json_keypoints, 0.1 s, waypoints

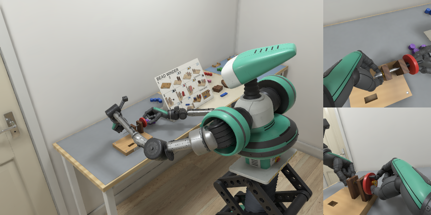R 656 128 880, 24 89 -39, 86 -1 50, 8, tips 15 31 124, 16 63 125, 6 44 73, -10 40 65, -22 39 59. L 657 248 878, -30 -50 -81, -94 0 34, 3, tips 15 -33 124, 16 -58 126, 7 -45 63, -10 -43 55, -22 -42 51. Base. Camera -470 1009 1773, 65 -58 -50, -69 -72 -6
{"right": {"points": [627.5, 21.5, 927.8, 644.1, 128.1, 873.5, 667.9, 127.9, 887.4], "thumb": [15.1, 30.6, 124.0], "index": [15.6, 62.6, 124.6], "middle": [6.4, 43.7, 73.4], "ring": [-9.8, 39.9, 65.5], "little": [-21.6, 39.1, 59.0]}, "left": {"points": [693.0, 308.0, 975.4, 646.7, 248.0, 881.6, 668.2, 247.9, 873.8], "thumb": [15.3, -33.4, 124.1], "index": [15.9, -57.8, 125.8], "middle": [6.6, -44.8, 62.7], "ring": [-9.8, -42.7, 55.5], "little": [-21.8, -42.1, 50.7]}, "base": [0.0, 0.0, 0.000]}

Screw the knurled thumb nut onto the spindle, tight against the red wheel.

{"right": {"points": [630.2, 21.3, 928.9, 647.1, 128.1, 875.9, 664.9, 128.0, 885.0], "thumb": [16.0, 40.9, 121.3], "index": [16.4, 54.4, 122.0], "middle": [6.4, 43.7, 70.7], "ring": [-9.8, 40.4, 62.7], "little": [-20.5, 39.1, 56.7]}, "left": {"points": [692.3, 308.0, 976.4, 648.1, 248.5, 881.5, 666.9, 248.4, 874.9], "thumb": [17.2, -54.4, 116.1], "index": [20.0, -36.1, 116.7], "middle": [6.6, -44.9, 62.8], "ring": [-9.9, -42.9, 55.2], "little": [-21.5, -42.1, 50.7]}, "base": [0.1, 0.3, 0.000]}
